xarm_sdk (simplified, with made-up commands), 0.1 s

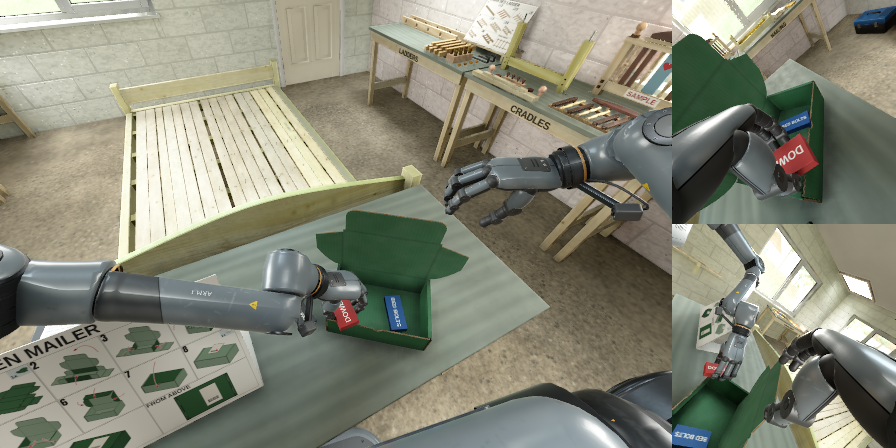R 400 -341 1150, 17 38 -91, 37 83 41, 60, tips 16 8 123, 27 85 125, 6 85 124, -16 85 121. L 387 -109 910, -1 0 -100, -14 99 0, 42, tips 17 -16 123, 26 -75 125, 6 -75 125, -15 -75 122. Base. Head -15 48. Camera 127 -20 1506, 65 -17 -74, -26 -97 0
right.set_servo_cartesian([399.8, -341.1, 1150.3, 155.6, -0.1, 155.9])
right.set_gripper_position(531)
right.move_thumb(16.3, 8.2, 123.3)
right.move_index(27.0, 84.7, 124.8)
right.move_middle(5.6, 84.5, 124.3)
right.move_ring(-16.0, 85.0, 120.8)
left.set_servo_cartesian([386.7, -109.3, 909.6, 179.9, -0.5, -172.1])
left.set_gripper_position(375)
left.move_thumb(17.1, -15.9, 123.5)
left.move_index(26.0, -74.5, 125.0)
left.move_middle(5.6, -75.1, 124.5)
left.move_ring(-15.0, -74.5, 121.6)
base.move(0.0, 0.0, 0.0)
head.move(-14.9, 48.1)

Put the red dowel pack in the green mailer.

right.set_servo_cartesian([399.6, -341.1, 1150.4, 155.6, -0.1, 155.9])
right.set_gripper_position(534)
right.move_thumb(16.4, 8.0, 123.3)
right.move_index(27.4, 84.8, 124.8)
right.move_ring(-16.3, 84.8, 120.7)
left.set_servo_cartesian([399.6, -128.3, 908.6, 180.2, -0.6, -180.6])
left.set_gripper_position(248)
left.move_thumb(16.9, -20.6, 123.3)
left.move_index(26.0, -72.4, 124.8)
left.move_middle(5.6, -74.1, 124.0)
left.move_ring(-15.1, -73.7, 121.4)
